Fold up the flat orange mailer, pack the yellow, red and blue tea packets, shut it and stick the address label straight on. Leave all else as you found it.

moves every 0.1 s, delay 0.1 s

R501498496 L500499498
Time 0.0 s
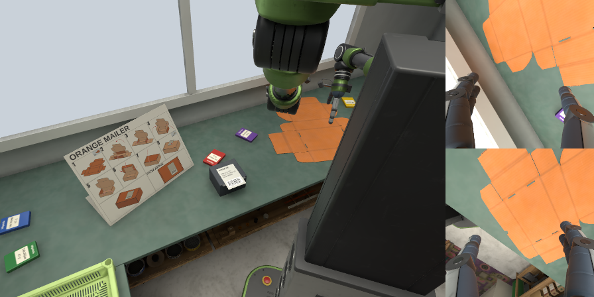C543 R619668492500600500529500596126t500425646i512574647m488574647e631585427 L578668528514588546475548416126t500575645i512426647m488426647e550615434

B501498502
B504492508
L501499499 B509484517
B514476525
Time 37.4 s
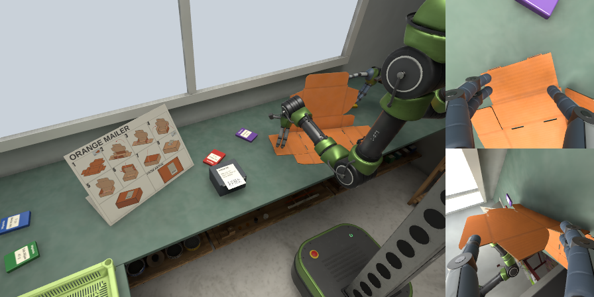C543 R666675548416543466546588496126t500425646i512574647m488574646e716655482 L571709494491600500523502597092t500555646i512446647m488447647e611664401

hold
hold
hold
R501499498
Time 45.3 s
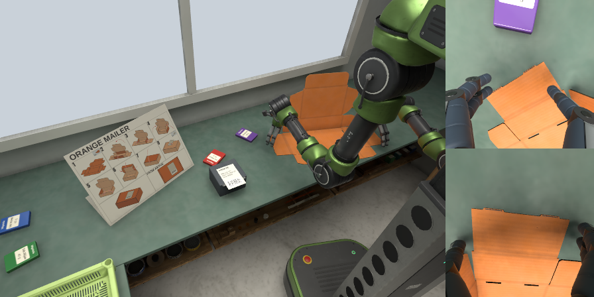C543 R688718512500600499536499407126t500407633i512593635m488593634e706665410 L563709496491600502549502587092t500555646i512446647m488447647e593664400

R500501499t500512508i500488508m500488508
R501499498t500503502i500496502m500498501
R501500498t500508504i500492504m500494503
R501500499t500508504i500492504m500494503
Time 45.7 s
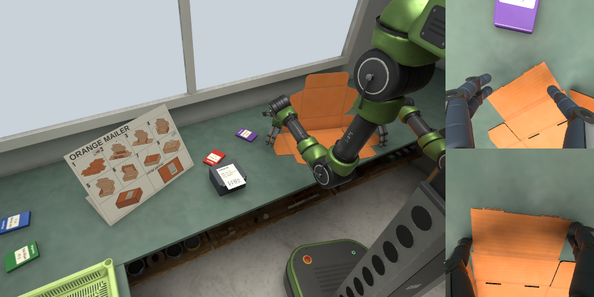C543 R688718512500600500536499407126t500413638i512585640m488585640e706664410 L563709496492600503549502587092t500555646i512446647m488447647e593664400

R501499499
hold
R503500495500499500500t500505502i500496502m500498501
R507501488500495500500
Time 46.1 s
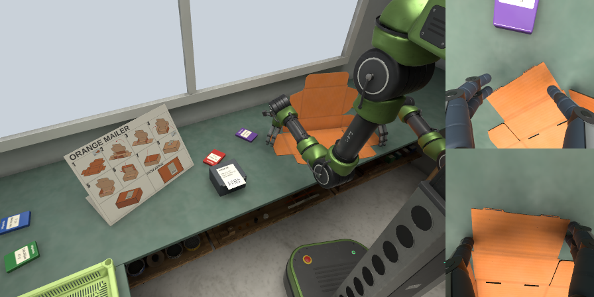C543 R688718512500600499536499407126t500416640i512582642m488581642e706665410 L563709496492600503549502587092t500555646i512446647m488447647e593664400

R511501482500492500500t500504502
R513501477499490500500
R514501475499489500500
R515501475500489500500
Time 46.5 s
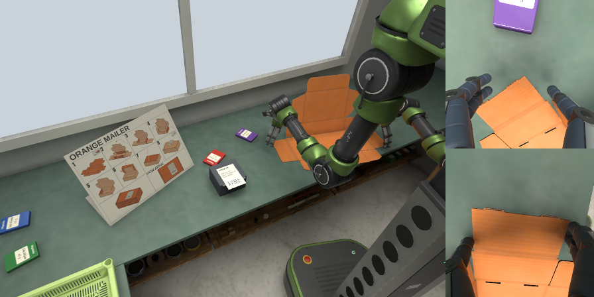C543 R691718507500600499543499410126t500416640i512582642m488581642e706665406 L563709496492600503549502587092t500555646i512446647m488447647e593664400

R515501476500489500500i500496502
R515501476500489500500
R515501476500489500500m500501500
R514502475499489500500m500499500
